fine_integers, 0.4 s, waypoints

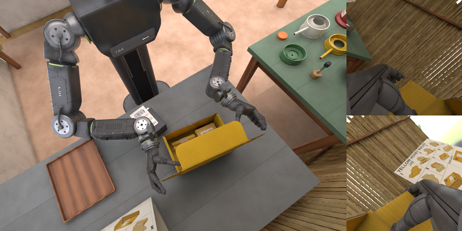R 632 -132 196, 89 47 0, 47 -89 0, 81, tips 13 -10 103, 17 87 105, 4 90 105, -11 90 102, -24 87 86. L 634 190 196, 88 -48 0, -48 -88 0, 81, tips 12 10 103, 17 -86 105, 3 -89 105, -10 -90 102, -23 -87 86. Base. Camera 683 -114 800, -35 15 -92, 51 86 -6
63227,-13245,19621,-19558,-4844,-19490,8060,1322,-1031,10299,1741,8657,10506,369,8978,10507,-1068,9033,10215,-2354,8679,8638,63403,18993,19636,19405,-5006,19402,8060,1219,1027,10329,1732,-8553,10536,341,-8931,10515,-1049,-9003,10203,-2339,-8703,8623,0,0,0

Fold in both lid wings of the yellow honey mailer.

63210,-13850,19617,-20248,-3815,-20157,8026,1316,-1025,10300,1754,8883,10434,370,8932,10582,-1060,8954,10220,-2372,8752,8659,65826,19316,19655,18765,-5871,18755,8060,1220,1037,10356,1752,-8896,10397,339,-8945,10513,-1009,-9000,10200,-2356,-8793,8610,1,3,-1
